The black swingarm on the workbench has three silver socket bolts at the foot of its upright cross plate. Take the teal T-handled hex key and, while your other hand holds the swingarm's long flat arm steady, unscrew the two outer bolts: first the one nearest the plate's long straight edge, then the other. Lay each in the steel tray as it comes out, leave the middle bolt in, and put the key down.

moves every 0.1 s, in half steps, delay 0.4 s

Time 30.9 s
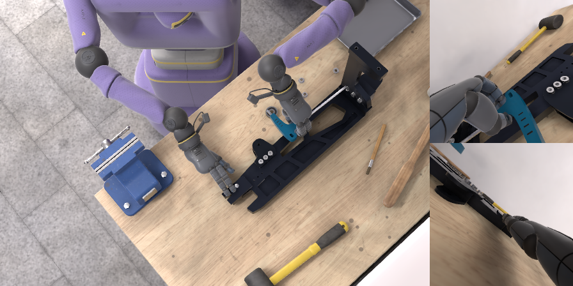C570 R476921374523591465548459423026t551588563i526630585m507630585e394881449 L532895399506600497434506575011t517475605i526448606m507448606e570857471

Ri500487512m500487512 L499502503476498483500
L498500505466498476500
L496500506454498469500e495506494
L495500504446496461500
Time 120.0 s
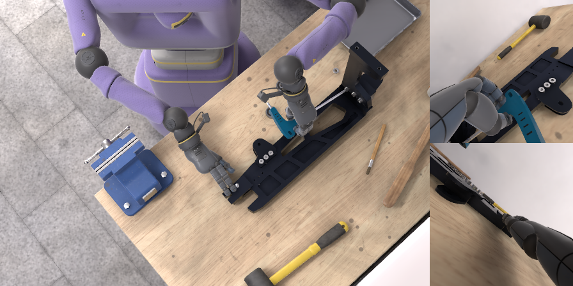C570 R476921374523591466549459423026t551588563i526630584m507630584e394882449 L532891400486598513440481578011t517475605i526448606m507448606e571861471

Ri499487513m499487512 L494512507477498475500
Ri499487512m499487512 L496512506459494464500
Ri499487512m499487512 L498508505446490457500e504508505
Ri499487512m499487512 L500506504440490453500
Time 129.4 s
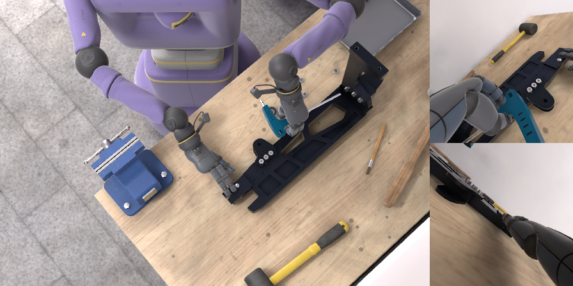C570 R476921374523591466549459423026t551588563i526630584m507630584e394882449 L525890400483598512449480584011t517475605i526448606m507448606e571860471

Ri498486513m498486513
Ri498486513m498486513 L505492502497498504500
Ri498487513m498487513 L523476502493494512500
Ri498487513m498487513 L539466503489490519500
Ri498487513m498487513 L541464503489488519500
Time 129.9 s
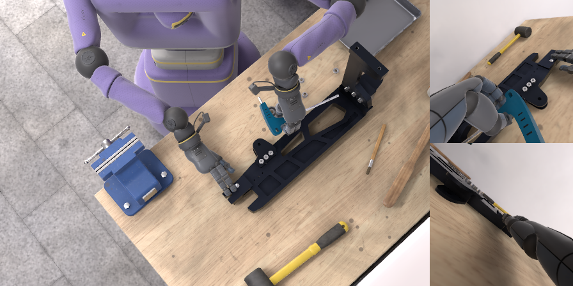C570 R476921374523591466549459423026t551588563i526630584m507630584e394882449 L524889401482598512451480585011t517475605i526448606m507448606e571860471

Ri498487513m498487513 L532470502490490516500
Ri498487513m498487512 L516482501
Ri498487513m498487512 L506494504
Ri498487512m498487512 L502496504
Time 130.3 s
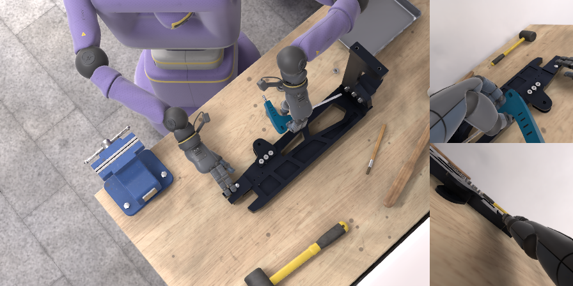C570 R476921374523591466549459423026t551588563i526630585m507630585e394882449 L530884401470595505448480583011t517475605i526448606m507448606e575861477

Ri498487512m498487512 L501494506
Ri498487512m498487512 L501492506
Ri498487512m498488512 L500490504
Ri498488512m498488512 L500488504
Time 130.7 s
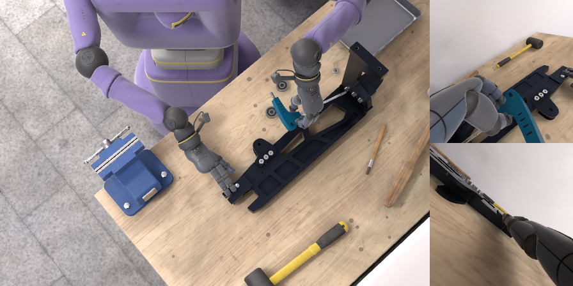C570 R476921374523591466549459423026t551588563i526630585m507630585e394882449 L533882401467594502447480583011t517475605i526448606m507448606e577861480

Ri498488512m498488512
Ri498487512m498488512 L496498502503498496500
Ri498487513m498487513 L496508495506496493500
Ri498487513m498487513 L495520489510494489500
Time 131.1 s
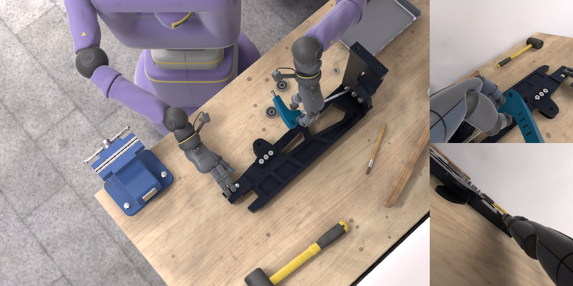C570 R476921374523591466549459423026t551588563i526629585m507629585e394882449 L533880402467594502447480583011t517475605i526448606m507448606e577861480

Ri498487513m498487513 L496530486513494485500
Ri498487513m498487513 L498532486514494482500e477492466
Ri498487513m498487513 L498532490512496483500
Ri498487512m498487512 L493528499507500483500
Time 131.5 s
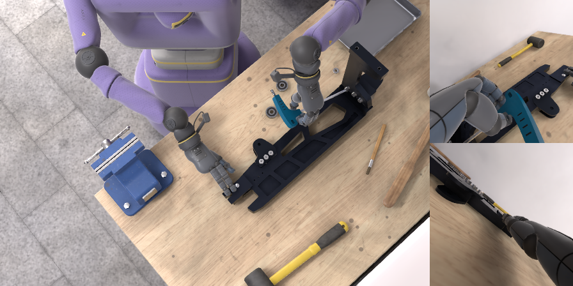C570 R476921374523591466549459423026t551588563i526630584m507630584e394882449 L533881401470595503445480581011t517475605i526448606m507448606e575861477

Ri498488512m498488512 L491524504505504487500
Ri498487512m498488512
Ri498487512m498487512 L497500504501502497500
Ri498487512m498487512
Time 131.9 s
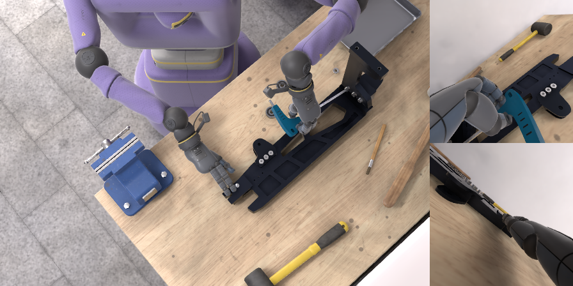C570 R476921374523591466549459423026t551588563i526630585m507630585e394882449 L533889399483598512440480577011t517475605i526448606m507448606e572860472

Ri498487512m498487512 L499498503
Ri498487512m498487512 L499502503496500497500
Ri498487513m498487513 L496510506487500486500
Ri498487513m498487513 L493512508475498474500
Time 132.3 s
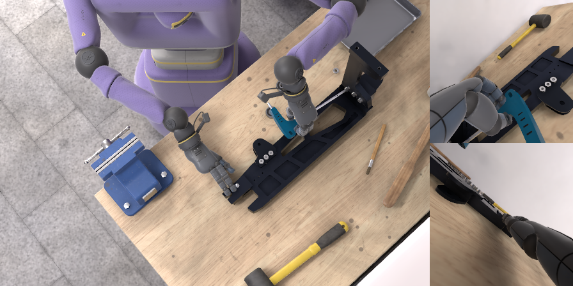C570 R476921374523591466549459423026t551588563i526630585m507630585e394882449 L532891399486598513440481578011t517475605i526448606m507448606e571860471

Ri498487513m498487513 L496510506458494462500
Ri498487513m498487513 L500508504444490456500
Ri498487513m498487513 L499508503437488452500
Ri498487513m498487513 L499508503437490450500e490516483
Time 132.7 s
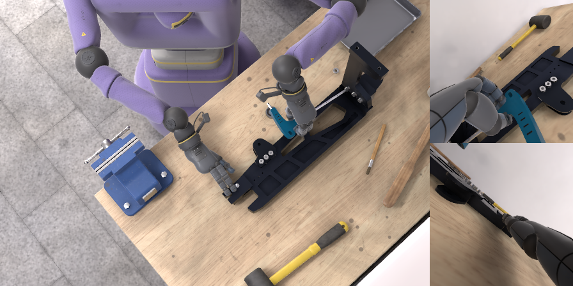C570 R476921374523591466549459423026t551588563i526630584m507630584e394882449 L532893400493600506440491579011t517475605i526448606m507448606e572861472

Ri498487513m498487512 L499508503440492453500
Ri498487512m498488512 L499506503447494459500
Ri498488512m498488512 L496506502461496470500
Ri498487512m498487512 L494502501477496480500
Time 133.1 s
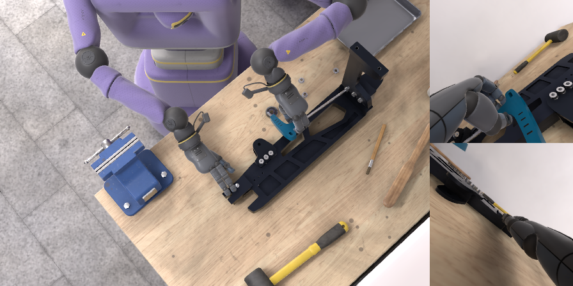C570 R476921374523591466549459423026t551588563i526630585m507630585e394882449 L532895399525591467439541568011t517475605i526448606m507448606e571865471

Ri498487512m498487512 L488500493497498493500
Ri498487512m498487512 L481494487511502510500
Ri498487512m498487512 L481482493524508528500
Ri498487512m498487512 L490472502535512541500
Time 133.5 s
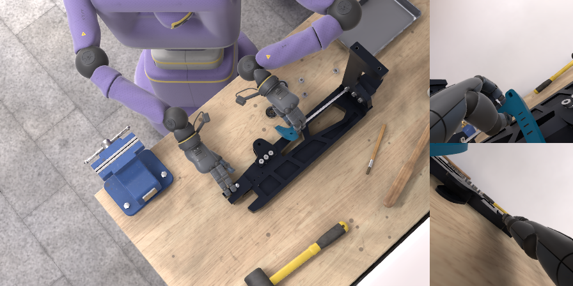C570 R476921374523591466549459423026t551588563i526630585m507630585e394882449 L533896399548565442453575545011t517475605i526448606m507448606e568869466

Ri498487513m498487512 L499464507544518550500e535468545
Ri498487513m498487513 L502460510548520559500e535470550
Ri498487513m498487513 L509456509550520563500e529476546
Ri498487513m498487513 L514458507551522565500
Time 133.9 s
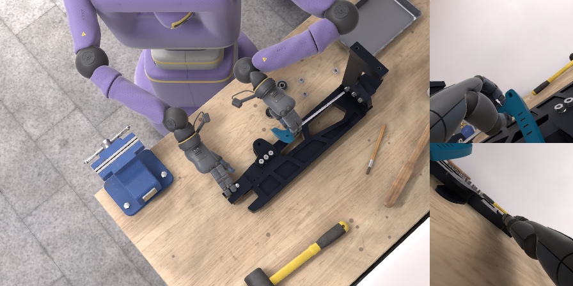C570 R476921374523591466549459423026t551588563i526629585m507629585e394882449 L530894397538577448446564555011t517475605i526448606m507448606e569867468

Ri498487513m498487513 L517462503545520558500
Ri498487512m498487512 L515472504534514544500
Ri498487513m498487512 L511484504521510525500
Ri498487512m498487512 L506492504
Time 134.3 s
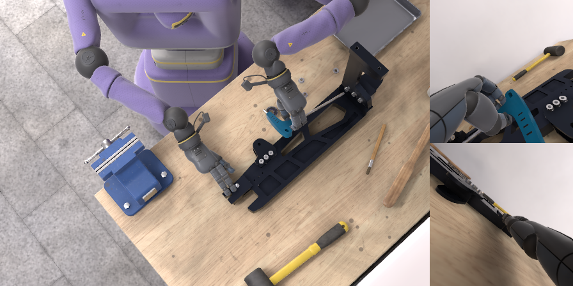C570 R476921374523591466549459423026t551588563i526630585m507630585e394882449 L530887400495597478438514577011t517475605i526448606m507448606e576861478

Ri498487512m498487512 L503498505
Ri498487512m498487512 L503498505500498500500
Ri498487512m498488512 L503496505
Ri498487513m498487512 L500492504500500500500
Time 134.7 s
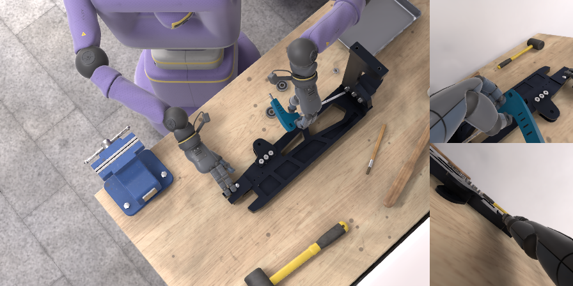C570 R476921374523591466549459423026t551588563i526630585m507630585e394882449 L532882401467594501447480583011t517475605i526448606m507448606e576861480

Ri498487513m498487512 L498488505
Ri498487513m498487512 L498488505
Ri498487513m498487513 L499492503502500499500
Ri498487513m498487513 L497498499503498496500
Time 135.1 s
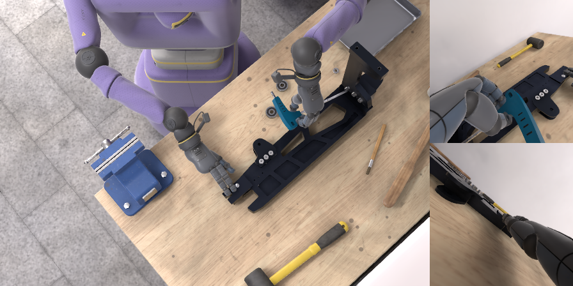C570 R476921374523591466549459423026t551588563i526629585m507629585e394882449 L533881402467594501447480582011t517475605i526448606m507448606e577861480

Ri498487513m498487513 L496508495506496493500
Ri498487513m498487513 L495522489510496489500
Ri498487513m498487512 L498530486515494484500
Ri498487513m498487512 L498534486514492482500
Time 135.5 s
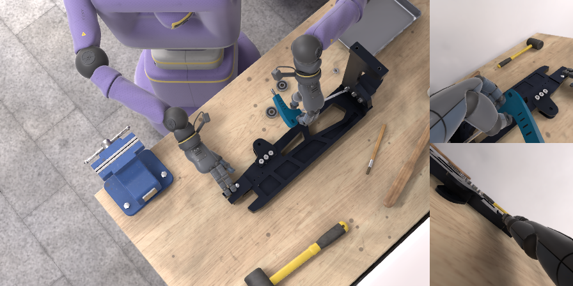C570 R476921374523591466549459423026t551588563i526630585m507630585e394882449 L533880402468595502446480582011t517475605i526448606m507448606e576860480

Ri498487512m498488512 L496532491511496481500
Ri498487512m498487512 L493530499507502483500
Ri498487512m498487512 L491520504506504488500
Ri498487512m498488512 L494508505502504495500
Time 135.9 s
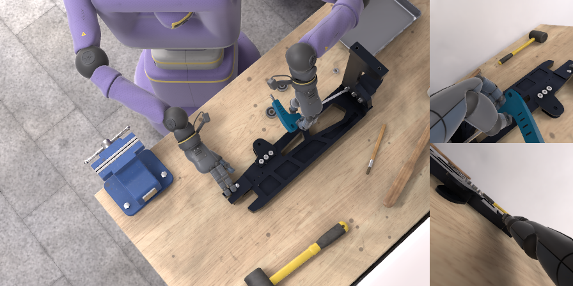C570 R476921374523591466549459423026t551588563i526630585m507630585e394882449 L533885400476597508442479578011t517475605i526448606m507448606e573860474

Ri498487512m498488512
Ri498488512m498488512 L499498503
Ri498488512m498488512
Ri498487512m498488512 L497502504496500495500
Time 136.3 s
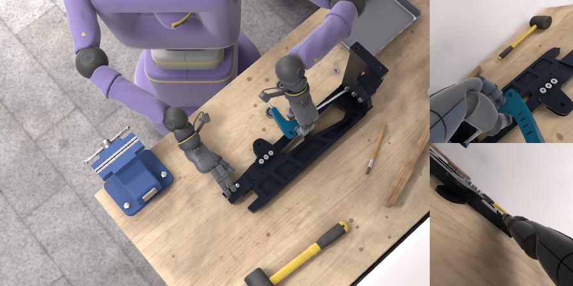C570 R476921374523591466549459423026t551588563i526630585m507630585e394882449 L532891399486598513440481578011t517475605i526448606m507448606e571861471

Ri498487513m498487513 L494510507486500485500e502496504
Ri498487513m498487513 L494514507471498472500
Ri498487513m498487513 L498510505455492462500
Ri498487513m498487512 L499508503444490456500
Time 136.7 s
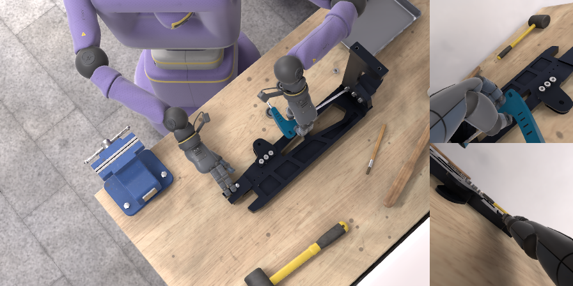C570 R476921374523591466549459423026t551588563i526630584m507630584e394882449 L532891400487598512441483579011t517475605i526448606m507448606e571861472

Ri498487513m498487513 L501506502437488452500
Ri498487513m498487513 L501506502437490450500
Ri498487513m498487513 L499508503442492452500
Ri498487513m498487512 L497508504450494460500e480520472
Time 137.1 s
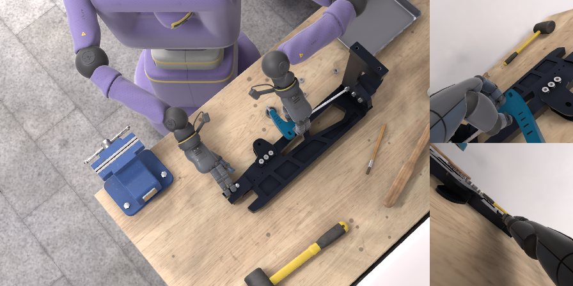C570 R476921374523591466549459423026t551588563i526630584m507630584e394882449 L532894400513598482438522575011t517475605i526448606m507448606e572862473

Ri498487512m498487512 L497504504461496470500
Ri498487512m498487512 L493500499478498482500
Ri498487512m498487512 L487500491498498496500
Ri498487512m498487512 L481494487514502511500
